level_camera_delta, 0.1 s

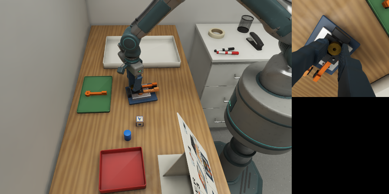R -47 671 715, 0 100 0, -57 0 82, 25. Base. Camera 736, 2 73 69, 100 -3 0

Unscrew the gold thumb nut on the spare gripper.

R500500500500502500489
